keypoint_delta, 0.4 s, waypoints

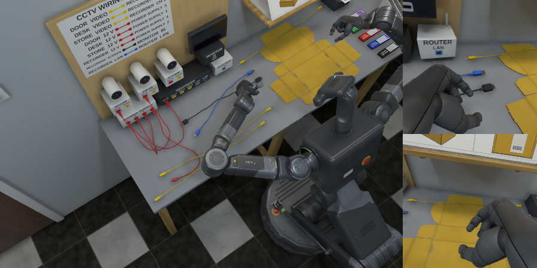R 565 1191 1087, -45 88 -17, -34 0 94, 14, tips 14 27 124, 15 67 125, 7 44 74, -10 40 66, -21 39 59. L 214 1379 939, 60 71 38, 54 0 -84, 18, tips 15 -23 125, 15 -70 126, 7 -43 74, -10 -40 66, -21 -39 59. Base. Camera 2246, -3 89 45, 100 3 0

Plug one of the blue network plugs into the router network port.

R496499498500500505503500496t500500500i500500500m500500500r500500500l500500500 L497501498499499505503499497t500500500i499499500m500500500r500500499l500500500 B499480496
